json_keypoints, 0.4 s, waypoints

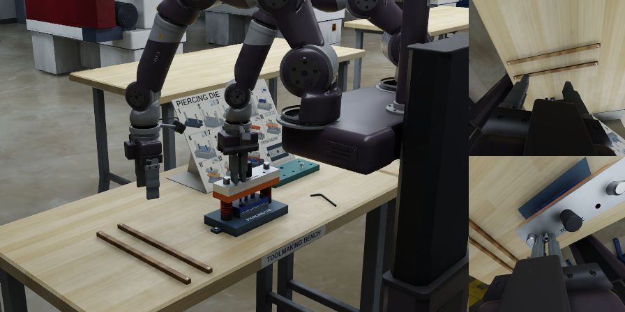R 358 88 142, 0 0 -100, -39 -92 0, 11. L 389 359 184, 1 0 -100, 93 -37 1, 70. Base. Camera -702 1198 736, 66 -68 -33, -72 -69 0
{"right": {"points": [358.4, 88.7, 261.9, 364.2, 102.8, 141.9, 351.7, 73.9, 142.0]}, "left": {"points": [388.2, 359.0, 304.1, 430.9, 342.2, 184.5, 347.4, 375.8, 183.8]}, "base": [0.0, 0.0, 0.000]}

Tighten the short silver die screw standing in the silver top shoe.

{"right": {"points": [359.2, 89.8, 262.0, 373.9, 106.9, 141.9, 343.3, 71.8, 142.2]}, "left": {"points": [388.8, 358.9, 304.4, 431.2, 342.7, 184.5, 347.4, 375.6, 184.2]}, "base": [-0.3, 0.2, 0.000]}
